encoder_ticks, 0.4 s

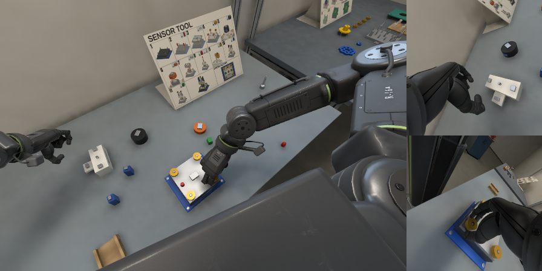R joints 89 61 -123 134 96 -41 -55, 271 -133 64, 1 -1 -100, -41 91 -2, 31, tips 14 18 104, 20 62 106, 5 61 105, -9 34 48, -19 35 43. L joints 107 69 -125 118 63 -38 38, 491 256 132, 0 0 -100, -92 40 0, 20, tips 14 -17 90, 14 -62 92, 5 -36 62, -8 -34 55, -18 -32 50. Torso joints 746. Base. Head -23 57. Camera 117 -27 583, 50 -21 -84, -39 -92 0
3060,2743,653,3576,3140,1585,1421,31,14,18,104,20,62,106,5,61,105,-9,34,48,-19,35,43,3266,2838,625,3393,2761,1614,2485,20,14,-17,90,14,-62,92,5,-36,62,-8,-34,55,-18,-32,50,746,0,0,2048,1788,2699

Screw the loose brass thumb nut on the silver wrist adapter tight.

3060,2525,699,3450,3325,1274,900,33,13,16,104,20,62,106,5,63,105,-9,34,52,-19,34,48,3266,2839,625,3394,2760,1614,2485,20,14,-16,91,15,-62,91,5,-36,62,-9,-34,55,-17,-32,49,747,0,0,2048,1788,2699
